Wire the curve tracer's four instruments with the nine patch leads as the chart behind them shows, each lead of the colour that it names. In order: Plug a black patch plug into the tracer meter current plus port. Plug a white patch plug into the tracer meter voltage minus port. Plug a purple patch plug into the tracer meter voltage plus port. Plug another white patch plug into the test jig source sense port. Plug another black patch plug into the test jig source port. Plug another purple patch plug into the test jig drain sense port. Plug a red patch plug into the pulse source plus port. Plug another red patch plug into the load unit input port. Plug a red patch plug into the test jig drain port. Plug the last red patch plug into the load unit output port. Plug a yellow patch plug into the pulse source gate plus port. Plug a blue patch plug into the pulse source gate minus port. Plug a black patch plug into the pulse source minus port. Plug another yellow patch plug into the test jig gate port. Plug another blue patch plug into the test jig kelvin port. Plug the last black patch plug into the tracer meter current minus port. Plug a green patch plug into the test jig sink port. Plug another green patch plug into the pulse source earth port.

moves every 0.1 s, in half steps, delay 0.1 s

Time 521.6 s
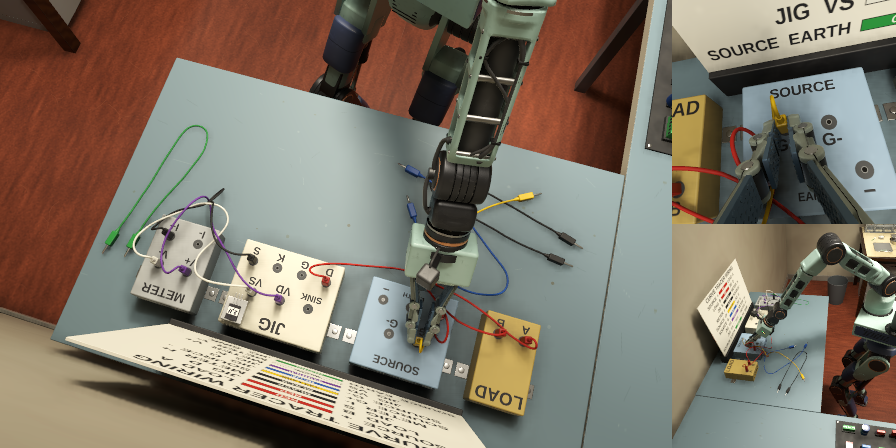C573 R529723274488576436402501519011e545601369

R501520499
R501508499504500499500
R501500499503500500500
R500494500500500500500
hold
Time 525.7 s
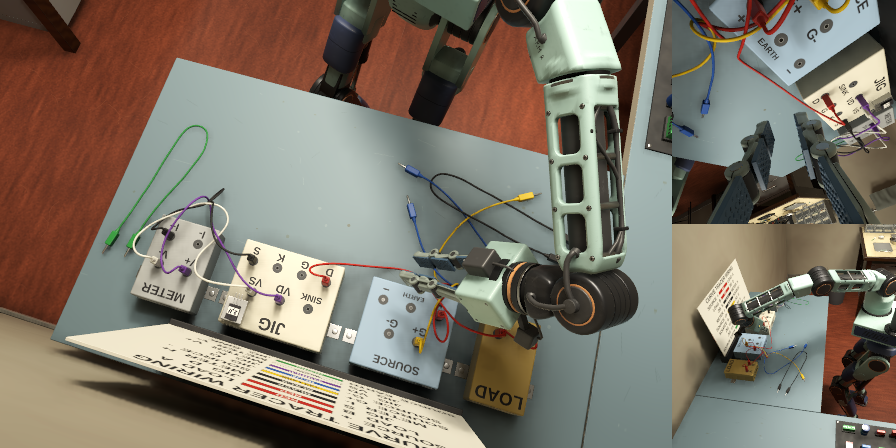C573 R527703295444577530441488420026e556629358

R485490516528482513500
R486492515521486511500
hold
hold
R500500500501500501500
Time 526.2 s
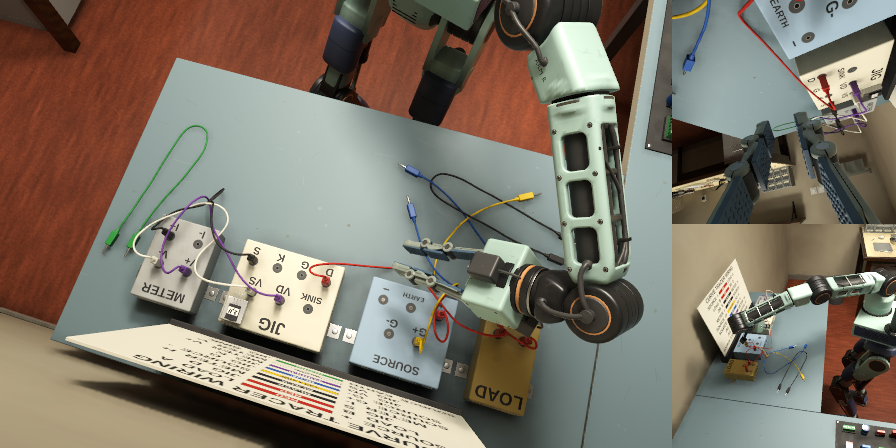C573 R524701298433565536453500412026e558636357

hold
hold
R504500526
R512500556
R520496579499502499500
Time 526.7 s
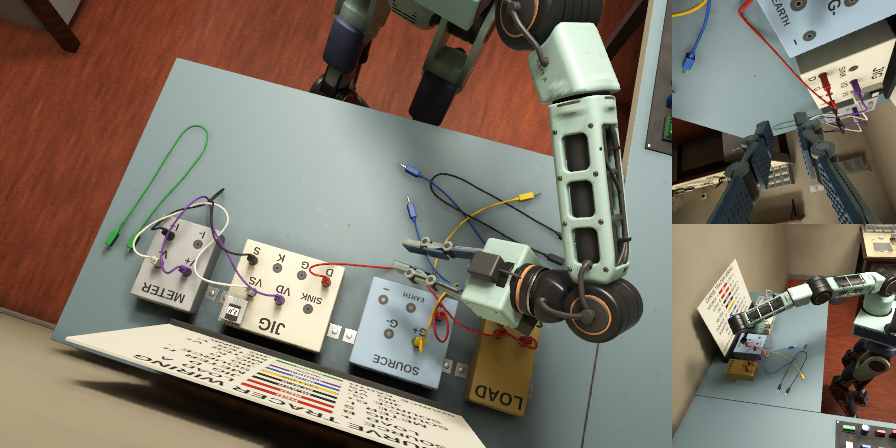C573 R524701300432564537452500412026e559634358

R522498590
R522502593500504500500
R523504595e530438548
R523512592501504499500e527448545
R523520592501504499500
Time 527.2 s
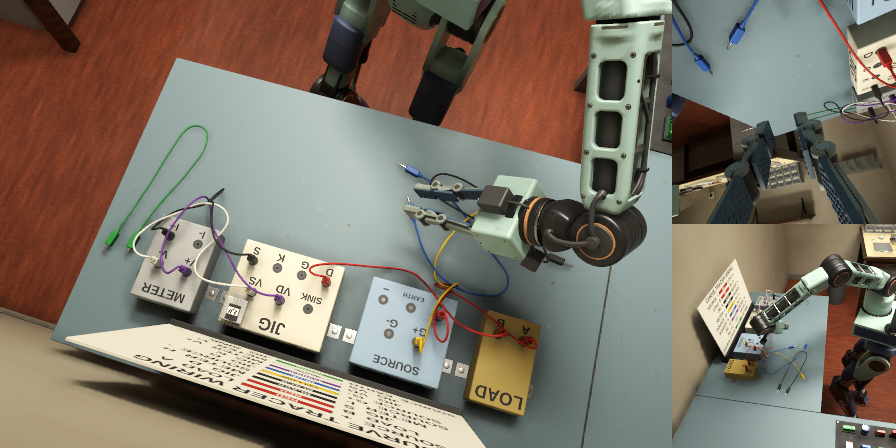C573 R530702324433564537451499413026e568611371

R522532588500504500500
R520546582500504500500
R516558569501504499500
R511564552501504499500
R508562533
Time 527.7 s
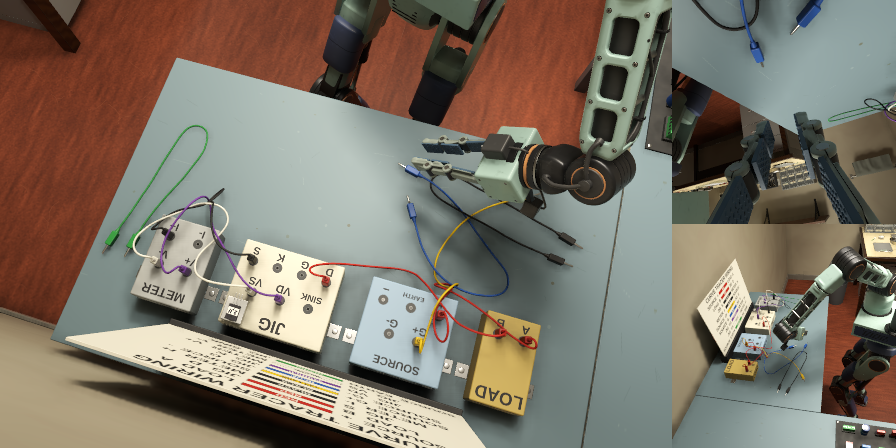C573 R535712346434564539449500414026e574604379

R506552522500502500500
R502530511
hold
R500500500
hold
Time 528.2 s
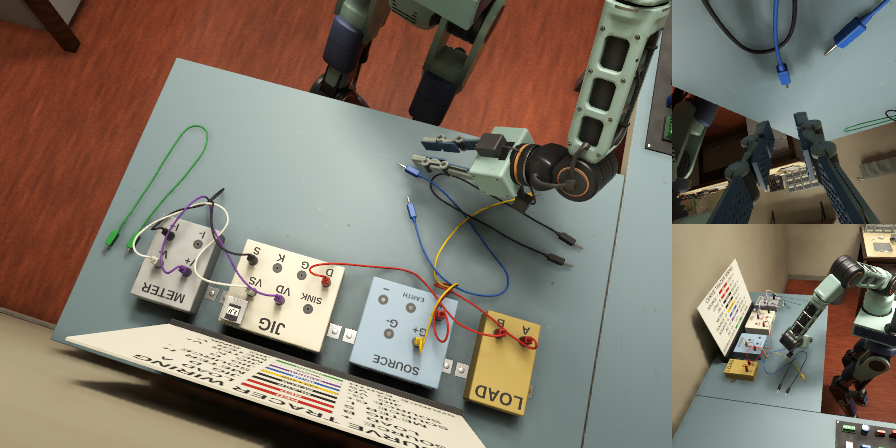C573 R536723352434564540448500415026e576609377

R500500497500502500500
R498498486500512500500
R496500471500522500500
R495500467500530500500
R496500471500532500500
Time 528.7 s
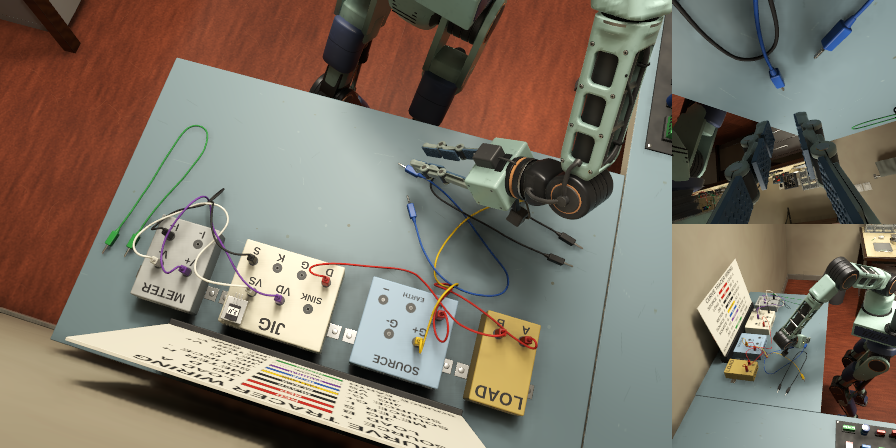C573 R536723348439564547439500421026e574612374

R497500473500534500500
R497502473500534500500e471540467
R497502473500532500500
R497500473500532500500
R496498474499534499500
